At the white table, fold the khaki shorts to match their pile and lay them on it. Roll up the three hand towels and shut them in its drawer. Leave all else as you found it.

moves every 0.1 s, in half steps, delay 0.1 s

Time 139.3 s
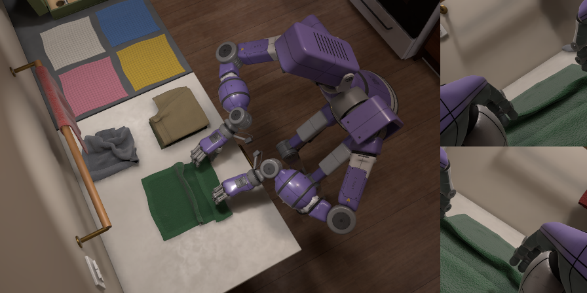C564 R486888421473593476419465453045t516516625i521577626m504576625r488577622e510855520 L503889388465593491585536540044t515483624i521423626m504424625r487423622e601855354

R491500497508504480500t499503500i500496500m500497500r500497500e486478483 L491500494511496481500t501483497i500509498m500504499r500503500
R491502497510504479500t500502499i500496499 L491502494512496478500t500498500i500502500m500502500
R491502494512502478500t501515497i500489498m500495499 L492502496512498478500t501490499i500509499m500506500
R492504496513502477500t500502500i500498500m500499500 L492504496512498478500t499507502i500498501m500501501
R492506496513502477500i500502500 L492504496512496478500
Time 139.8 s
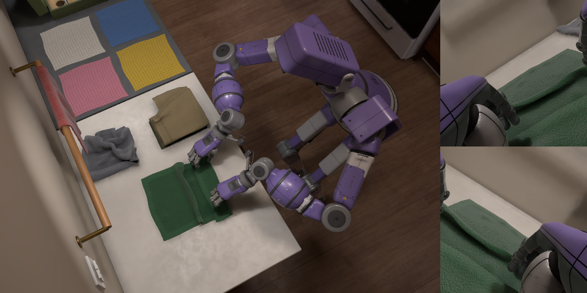C564 R484889421491599486413485453031t516525623i521569625m504573625r488575622e507850515 L502889387482598500588516544031t516474624i521430625m504427625r487425622e595851355

R493506497512502478500 L493506497512498478500m500499500
R493506497512502478500 L493508497512498478500
R495508496512502478500 L495510496513498479500
R496514498512500478500 L496512498513500479500e477486506
R496518498512500478500 L496518498512500478500
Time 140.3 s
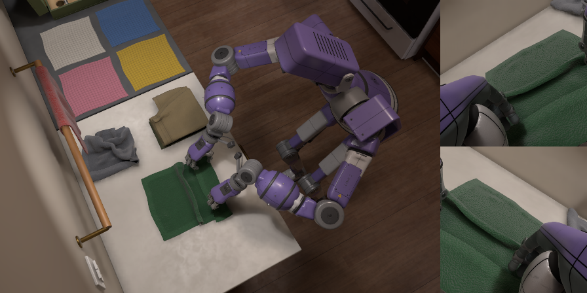C564 R484892420514599498412511454039t515520624i521574625m504574625r488575622e506848509 L501892386505599512588490546040t515481625i521426626m504426625r487425622e589849357

R496522498510500479500 L496522498512500478500
R496524498508500483500 L497526499509500482500
R497522499507500488500 L499522498507500488500
R500518500506500491500 L499518498505500489500
R500512500503500493500 L500510500
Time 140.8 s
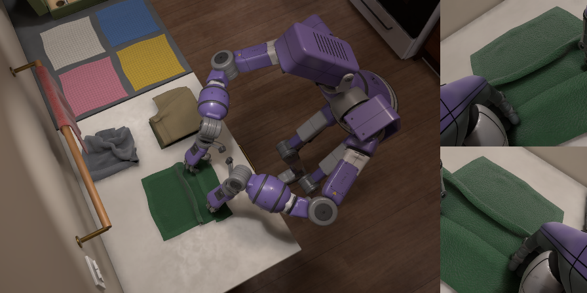C564 R484898420527596504415526455039t515520624i521574625m504574625r488575622e506849504 L501898386519596519586474545040t515481625i521426626m504426625r487425622e584849359

L500504500
hold
Rm499501500 L500502500
Lm500499500
Li500500499
hold
R501502502 L500502500502500499500
Ri500501501r499500499 Lt500500499
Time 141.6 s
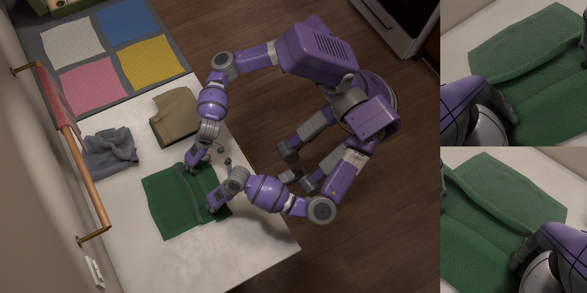C564 R484898420527596504415526455039t515520624i521574625m504574625r488575622e506849504 L501898386519596519586475545040t515481625i521426625m504426625r487425622e584849360

Lm500499501
Li501500501
Rm500501501
Ri501500500r500500501
R502502503 L504502502
R505502504 L507502503
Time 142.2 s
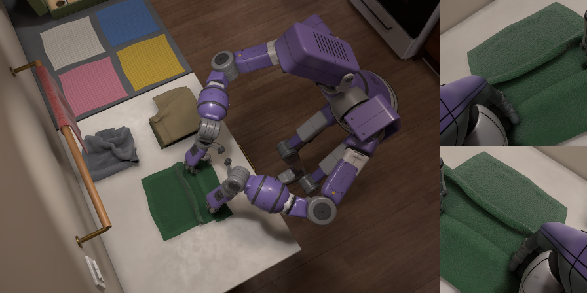C564 R484898421527596504415526455040t515520624i521574626m504575626r487575622e506849504 L502898387519596520586474545040t515481624i522426626m504426626r487425622e584849360

R511502505r501500500e497494507 L511502505r500499499
R514502507 L514502507i499500500
R516500509i500501499 L516502509
R518502509502500499500 L516502509
R517502508 L518502509r500501501
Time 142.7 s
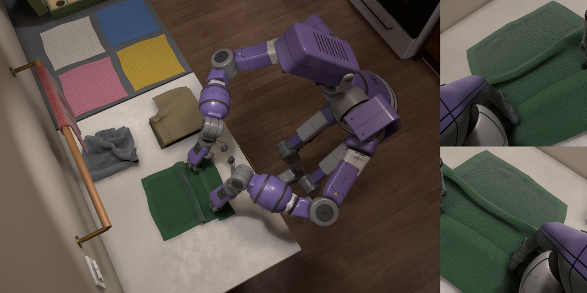C564 R487898422527596504415526455040t515520624i521575625m504575626r488575622e506849507 L505898389519596520586474545040t515481624i521426626m504425626r487424621e586849358

R516502509 L518502509
R517502510 L517502508
R517502510m500500499 L517502508i500500499
R517500508i499499501 L517502508
R517502508r499500500 L517502508m499499499
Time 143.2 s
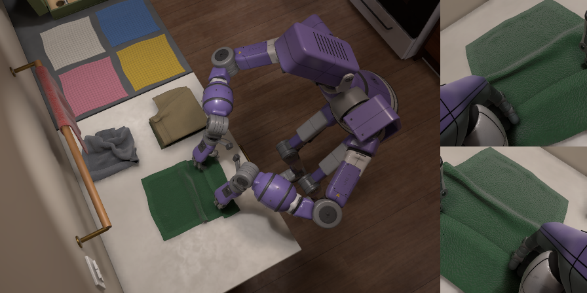C564 R492898425527596504415526455040t515520624i521575625m504575625r488575622e506849509 L509898391519596520586474545040t515481624i521426625m504425626r487425622e589850357

R514502507 L516502509
R512500507 L512502507
R508500504m500500501 L508500504
R507502503 L507500503i500501501m500500501
Rr501500500 Lr500500499
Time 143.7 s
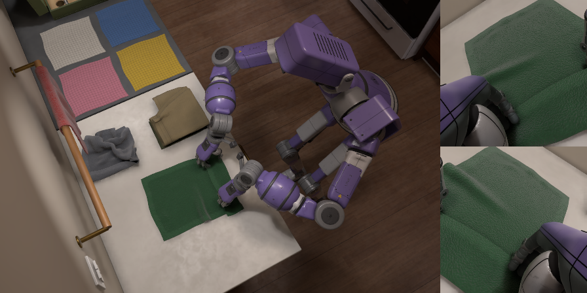C564 R495898426527596505415526455040t515520624i521574626m504575625r487575622e506850511 L513898392519596520586474545040t515481624i521426625m503425625r487425622e591851357

Ri500499499
Lm501500501
Ri501500499
R500500500 Lr500500501
L501502502
Ri500500501 L505502504
L511502505
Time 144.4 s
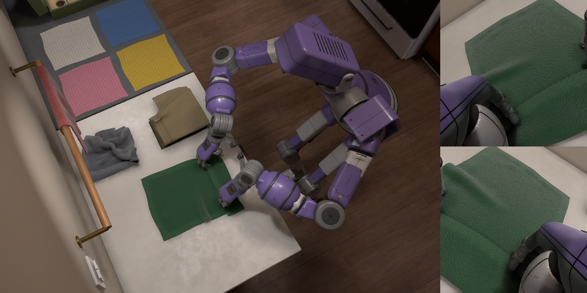C564 R495898426527596505415527455039t515520624i521574625m504574625r488575622e506850511 L513898393519596520586474545040t515481624i521426626m504426626r487425622e591851356

L512502507i500499500
Rr500499500 L511502505
Ri500501500 L509502506
L508502504i500500499m500500499
Rr499500500
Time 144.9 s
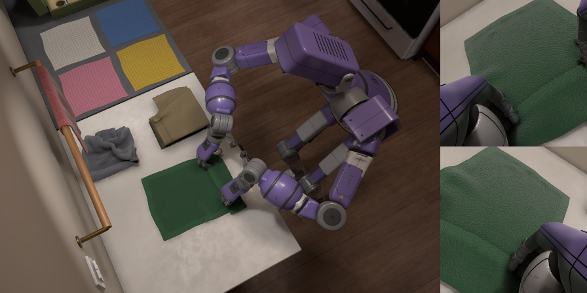C564 R495898426527596505415526455039t515520624i521574626m504574625r488574622e506850511 L515898394519596520586474545040t515481624i521425625m504426625r487425622e592851356

hold
Li500501500m499499500
Ri499501500
R498500501t500506500i500494500m500494500r501494500 L499498498t500495501i500504501m500504501r500506500e496492498
R497496499501500502500t500511500i500488500m500489500r501489500 L498494497497500499500t500490501i500509501m500510501r500512500
R493490497503500505500t500512500i500488500m500488500r500488500 L495490496496500501500t500489500i500511500m500511500r500513500
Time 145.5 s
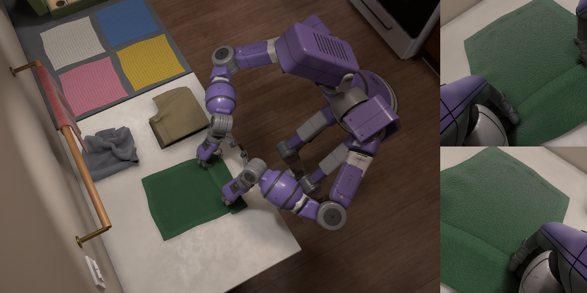C564 R495897426527596505415526455029t515525625i521569626m504569626r488569622e506850511 L515898394519596519586474545032t515477625i521429626m504430626r487431622e592850355

R491486497503498508500t500504499i500497499m500498499r500494500 L492486496494500502500t500494500i500507500m500505500r500505500
R489486495502498506500t502517495i500491497m500495498r500494500 L488486493492502503500t501488497i500507498m500503499r500504500
R489488495502498506500t500503500i500497500m500496500r500497500 L487488492492502503500t500499500i500503500m500502500
R487492494500500507500t500500501i500498501m500497501r500498500 L487492492493500504500t500499500m500501500r500504500
R487498494498500508500t500499500i499500500m500499500 L487498492494500506500t501487495i499509497m500505498r500501500
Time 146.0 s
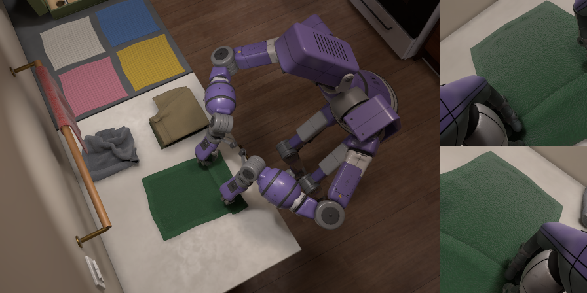C564 R491894425521598507414522455009t515536624i521560625m504560625r488560622e505848509 L513894392517598513587479546014t515467624i521439625m504437625r487440622e590849356

R486502493496500508500t502519493i499489496m500494498 L486502493496500508500t500500501i500502500m500502500
R484506491494500509500t500504499i500497499m500498499 L484506491496500508500t501493498i500504499m500502499
R486510493494500509500t501509497i500494499m500497499 L484508491495500511500t502484494i500509497m500505499
R486510493495500511500t499490504i501504502m500503502 L486510493495500511500t500500501i500499500m500500501
R487510494496500508500t499491503 L488512493496500508500t500494498i500503499m500502500
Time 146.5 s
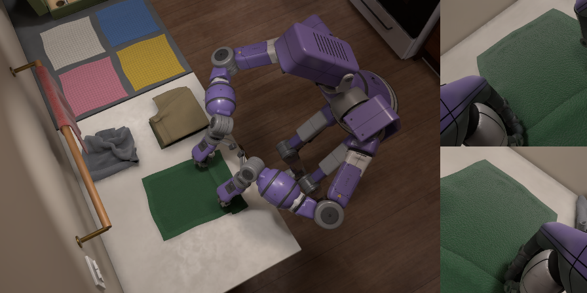C564 R487896423512599503412512454000t516543622i521555624m504557624r488560622e506849509 L508896389509599508588488546000t516456621i521445624m504442624r487440622e590850356

R492512496496500505500m500502501 L492514496498500504500t499511503i500495502m500498501
R494516499 L493514497499500503500
R499516498i500501500 L497514499
R499512498 L500512500
R500508500 L500510500
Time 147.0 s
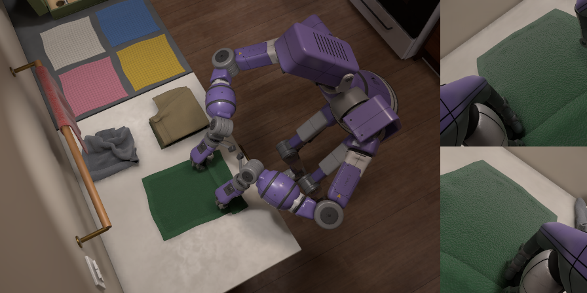C564 R486900422510599501412510454010t515534624i521559625m504559625r488560622e507851509 L507900389506600507588491546010t515466624i521440626m504440625r487440622e591852357

R501506502 L500506500
L500504500
R500502500
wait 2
R503502501501500502500t500493500i500506500m500507500r500506500 L504502502498500501500t500507501i500493500m500493501r500494500
R507504503499500503500t500486500i499514500m500514500r500510500e499496506 L505504504t501514500i500486499m500486500r500490499
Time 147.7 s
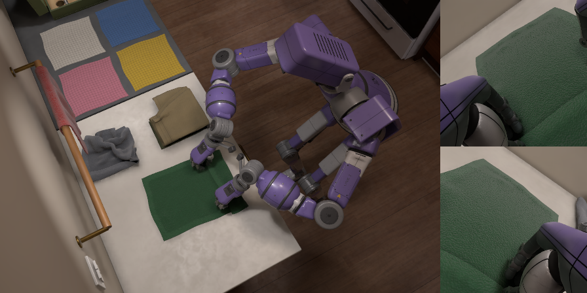C564 R486900422510599501412509454010t515534624i521560625m504560625r488560622e507851509 L507900389506600507588491546011t515466624i521440626m504440625r487440622e591852357

R508504504t501478499i499521499m500521499r500512500 L507504503499500503500t501522500i500479499m501478500r500485500
R505502504499500503500t501472498i499526498m500526499r500514500 L507502503499500503500t501526499i500476498m501476499
R504502502499500503500t501470497i499529497m500529498r500517500 L507504503t500522498i500480498m501480499r500489500
R504502502498500501500t500472496i500528496m501528497r500519500 L507504503498500501500t500515498i499487498m500486499
R505502504498500501500t500488499i500520497m501521497 L506502501t499501500i500499501m500494501r500498500
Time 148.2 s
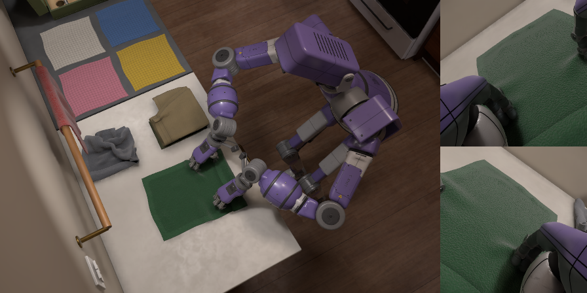C564 R488900423508600500412507453077t516500622i520593623m504592623r488582622e507851511 L509900390504600506588494546066t516494623i521412623m505414623r487421622e592853357

R505502504t499505502i501508499m501512499r500509499 L506502501499500503500t500475499i500517501m499507501r500502500
R507502503498500501500t499514504i501485504m500495503r500498500 L505502504t502457494i500528499m499515500
R507500503t500525503i500473505m499484504r500494500 L508502504t503456489i500528497m500517499
R505500504t501536499i500468502m499479503 L507502503500500500500i500520496m500514498r500504500
R505502504501500502500t502537495i500473499m500482501 L507502503498500501500t500491497i500510498m500511499r500509500
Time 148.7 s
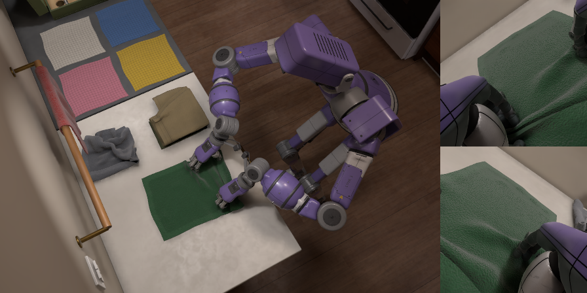C564 R489900424506600499412505453067t515510625i521587625m504596624r488588622e507852512 L510900390502600505588495546010t517457617i521436623m504427623r487422622e594853356

R507504503t501523495i500483498m500487500r500494500 L505502504t499501502i500506500m500507501r500512500
R507502503t500509497i500488498m500485499r500489500 L505500504t499506504i500504501m500503502r500510500
R505502504t499497500i500494499m500488499r500485500 Lt498507504i500503500r500508500
R505502504498500501500t499493502i500497500m500491500r500485500 Lt499506503i500503500m500502500r500506500
R507500503t499493502i500500501r500488500 L502502499t499505502i500501500
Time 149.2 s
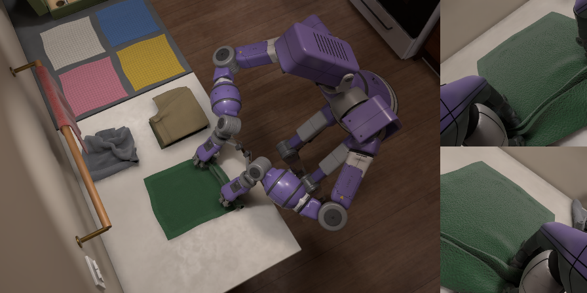C564 R491900425505600499412504453017t516536621i521562623m504573624r488574622e508852513 L511900391502600505588496546011t516462621i521438624m504434625r487437622e594853356

R508500502t499493502 Lt499505502r500503500
R507502503m500498500r500496500 Lm500500501
R505502504t500496501i500500501r500497500 Lt499504502i500500501
R506502506t500496501 Lt499504501r500501500
R507502503 Lm500501500r500502500
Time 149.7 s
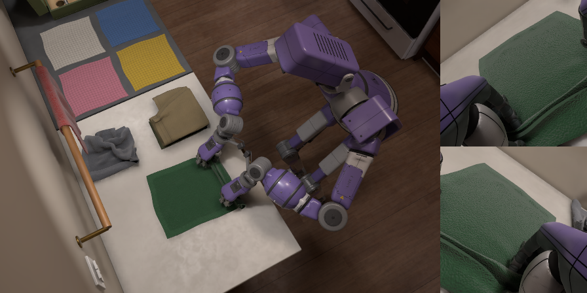C564 R492900426505600498412504453022t516529623i521563625m504571625r488563622e508852514 L511900391502600505588496546014t516466624i521438625m504435625r487440622e594853356

R504502502r500499500 Lt500502500i500501500
hold
Lt500502501
R500502500t499497501i500501500
hold
Lr500501500
Lm500501500
R500498500 L500500500
R499494498 L497496499
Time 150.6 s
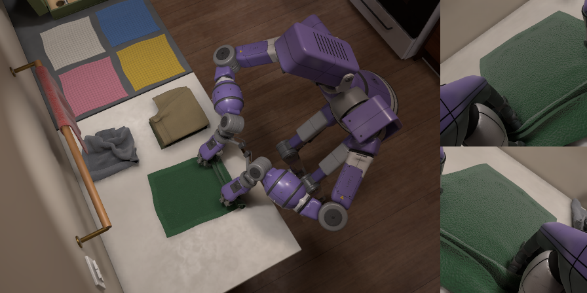C564 R493900426505600499412504453025t515527624i521563625m504570625r488562622e508852514 L511900391502600505588496546014t516467624i521438625m504437625r487443622e594853356

R496490498 L496490498e496492498
R496486498 L496486498i500501500e495488496
R496482498 L496482498e495488496
R495480496 L493480497499500503500r500501500
R493480497 L493480497t500499500
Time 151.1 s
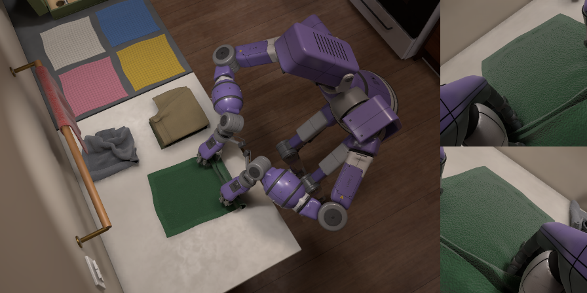C564 R492897426505600499412504453026t515525624i521563625m504570625r488562622e507851514 L510897390502600505588496547015t515469624i521439625m504437625r487443622e593851355

R493482497t500495500i500510500m500503500r500510500 L493482497
R493482497t500490500i500515500m500509500r500513500 L493482497498500501500
R495482496498500501500t500485500i500519500m500514500r500518500 L493482497m500501500
R495482496499500503500t500483500i500518500m500517500r500520500 L493482497499500503500i500501500
R493482497499500503500t500486500i500514500m500513500 L495482496
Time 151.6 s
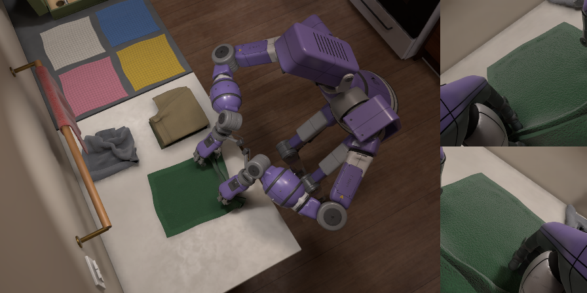C564 R490891425504600498412503453058t515511624i521584625m504584625r488581622e506849513 L508892390500600504588498547014t515468624i521439625m504438625r487444622e592849355

R493484497t500491500r500511499 L495484496498500501500r500501500
R495488496498500501500 L496488498498500501500
R496492498 L497490499
R497494499499500503500 L497494499t500499500
hold
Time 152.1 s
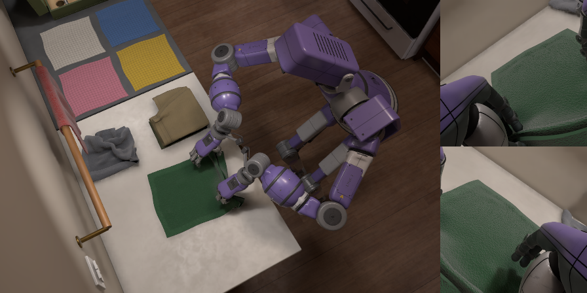C564 R489889424503600497412501453074t515502624i521592625m504591625r488592621e506848513 L508889389499600503588499547014t515468624i521440625m504438625r487445622e592848355

hold
L500498500i500501500
hold
hold
Lm500501501
